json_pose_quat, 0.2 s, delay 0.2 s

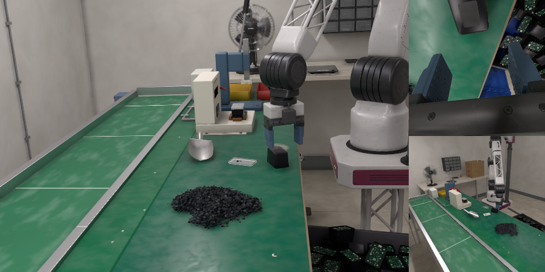R 342 421 84, 0 0 -100, -93 -36 0, 70. Camera 343 1723 479, 16 -95 -28, -99 -15 -6
{"arm": {"position": [0.342, 0.421, 0.084], "rotation": [0.001, 0.824, -0.567, -0.001], "gripper": 0.070}}

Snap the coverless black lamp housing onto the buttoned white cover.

{"arm": {"position": [0.348, 0.407, 0.068]}}
